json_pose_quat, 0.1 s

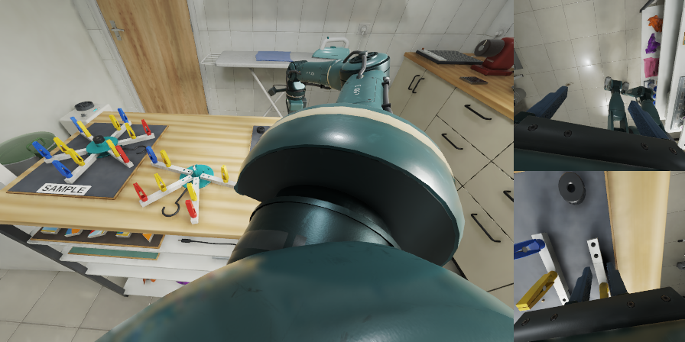R 237 -760 32, 1 -1 -100, 42 -91 1, 28. L 292 319 165, 0 0 -100, 0 -100 0, 110. Base. Head -65 45. Camera 64 -74 458, 30 -64 -70, -90 -43 0
{"right": {"position": [0.237, -0.760, 0.032], "rotation": [0.004, 0.976, 0.215, 0.003], "gripper": 0.028}, "left": {"position": [0.292, 0.319, 0.165], "rotation": [0.002, 1.000, 0.000, 0.001], "gripper": 0.110}, "base": [0.000, 0.000, 0.000], "head": [-1.128, 0.781]}

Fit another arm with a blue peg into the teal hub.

{"right": {"position": [0.237, -0.760, 0.027], "rotation": [0.004, 0.976, 0.216, 0.003]}, "left": {"position": [0.292, 0.320, 0.165]}}
